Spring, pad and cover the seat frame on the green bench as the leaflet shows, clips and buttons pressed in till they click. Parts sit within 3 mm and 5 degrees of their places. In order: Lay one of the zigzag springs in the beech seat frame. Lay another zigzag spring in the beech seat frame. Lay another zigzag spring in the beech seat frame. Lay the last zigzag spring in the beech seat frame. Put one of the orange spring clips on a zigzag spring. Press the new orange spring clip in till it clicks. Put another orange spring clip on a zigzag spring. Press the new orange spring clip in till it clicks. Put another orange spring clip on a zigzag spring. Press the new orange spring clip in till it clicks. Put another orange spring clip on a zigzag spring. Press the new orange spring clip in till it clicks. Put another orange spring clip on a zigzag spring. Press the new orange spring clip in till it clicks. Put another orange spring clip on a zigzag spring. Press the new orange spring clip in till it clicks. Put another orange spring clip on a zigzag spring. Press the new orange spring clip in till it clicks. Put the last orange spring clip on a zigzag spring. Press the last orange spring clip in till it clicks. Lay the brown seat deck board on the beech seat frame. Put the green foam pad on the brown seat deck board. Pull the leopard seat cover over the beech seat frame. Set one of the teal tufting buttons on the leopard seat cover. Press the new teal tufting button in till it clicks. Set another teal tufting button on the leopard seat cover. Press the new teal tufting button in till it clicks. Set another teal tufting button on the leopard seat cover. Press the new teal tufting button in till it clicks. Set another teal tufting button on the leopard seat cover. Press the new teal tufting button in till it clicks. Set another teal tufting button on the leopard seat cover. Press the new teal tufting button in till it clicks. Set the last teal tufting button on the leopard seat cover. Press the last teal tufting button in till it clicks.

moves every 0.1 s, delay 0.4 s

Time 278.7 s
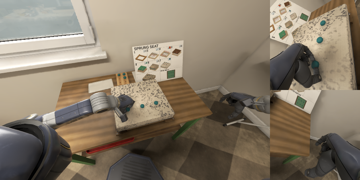C549 R619610313499600500515500599054t515500624i515594625m506544575r490541566l479539559e623581212 L492631325503600504431505428010t517471606i518436608m507456569r490460561l479460555e397598286 E511550

hold
L499500499t500497499i501504498
L499501499t500500499i500501500m500500501r500501501l500501501
L499502499t500502500i500498500
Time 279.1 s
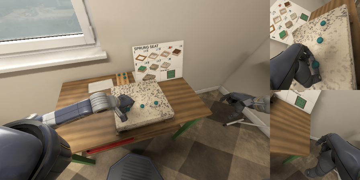C549 R619610313499600500515500599054t515500624i515594625m506544575r490541566l479539559e623581212 L492631325503600504431505428010t517471607i517436609m507456565r490459558l479460553e397598286 E511550

Lt500503500i500497500l500500501
L499502499t499505501i499496500
L499500499t499504500i499494499m500500503r500500502l500500502
L500495499t500502500i500496499m500500506l500500503
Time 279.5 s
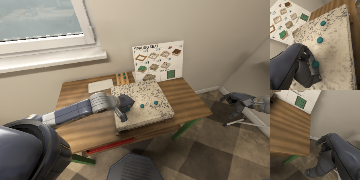C549 R619610313499600500515500599054t515500624i515594625m506544575r490541566l479539559e623581213 L492631325503600504431505428010t517471606i517436609m507456565r490460558l478460553e397598286 E511550

L500489501m500500506r500499504l500500503
L498483507i500501500m500500505r500500504l500500503
L496479517i500501500r500501503
L495485531500497500500m500500502r500500502e502486518
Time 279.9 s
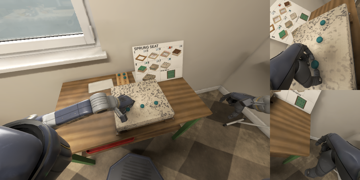C549 R619610313499600500515500599054t515500624i515594625m506544575r490541566l479539559e623581212 L492631325503600504431505428018t517476607i517430608m507456567r491460559l478460554e397598286 E511550

L494494544500494500500r499500503l501501502e504489518
L493498550500493500500e507492517
L492499551500492500500e508494516
L492500550501492500500e510494517
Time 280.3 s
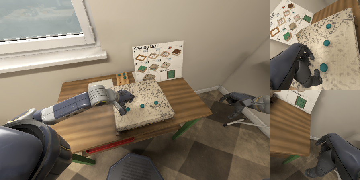C549 R619610313499600500515500599054t515500624i515594625m506544575r490541566l479539559e623581213 L491624330503600504432505427018t517476607i517430608m507457573r491460563l478460558e397595290 E511550

L493499550501493500500e511493518
L493499550501493499500e512493518
L493500549501493499500e514493518
L493502546501493500500e515493518
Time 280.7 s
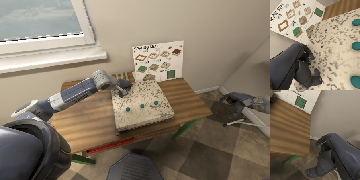C549 R619610313499600500515500599054t515500624i515594625m506544575r490541566l479539559e623581212 L489624353502600503440504420018t517476607i517430608m507457574r490460566l479461559e400591298 E511550

L493503543501494500500
L494506536501495500500
L495509530501495500500
L496511526501496500500
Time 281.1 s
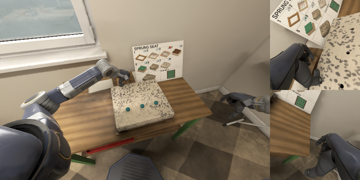C549 R619610313499600500515500599054t515500624i515594625m506544575r490541566l479539559e623581212 L486624375503600504449505414018t517476607i517430608m507457574r490460566l479461559e406587306 E511550

L496513523501496500500
L496513523501496500500
L497513523500497500500e514496510
L497513522500497500500e515497510
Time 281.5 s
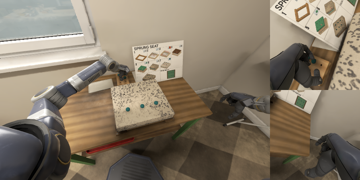C549 R619610313499600500515500599054t515500624i515594625m506544575r490541566l479539559e623581212 L484626390502600504455505411018t517476607i517430608m507457574r490460566l479461559e413586312 E511550

L496512522501496500500e516500508
L497510518501497500500
L497506513501498500500
L498503506
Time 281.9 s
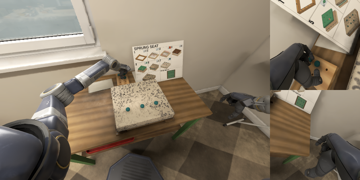C549 R619610313499600500515500599054t515500624i515594625m506544575r490541566l479539559e623581212 L483633402502600504461504408018t517476607i517430608m507457574r490460566l479461559e419585316 E511550

hold
hold
hold
L499507499
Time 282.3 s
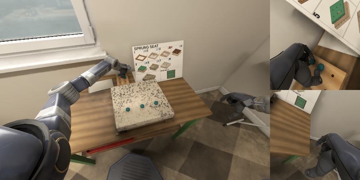C549 R619610313499600500515500599054t515500624i515594625m506544575r490541566l479539559e623581212 L482637410502600505464505407018t517476607i517430608m507457574r490460566l479461559e425585319 E511550

L499514499
L499515499
L499514499
L499511499
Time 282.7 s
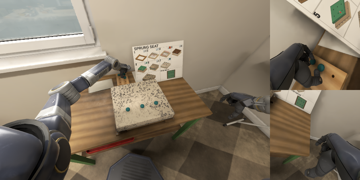C549 R619610313499600500515500599054t515500624i515594625m506544575r490541566l479539559e623581212 L482638410502600505464505407018t517476607i517430608m507457574r490460566l479461559e425586319 E511550

L499507499
L499504499
hold
L500499499500500501500
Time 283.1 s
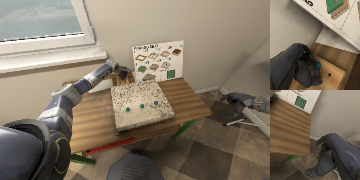C549 R619610313499600500515500599054t515500624i515594625m506544575r490541566l479539559e623581212 L482644410502600505464505407018t517476607i517430608m507457574r490460566l479461559e427588318 E511550

hold
hold
L499500499t500496500i500504500
Lt500495500i500505500
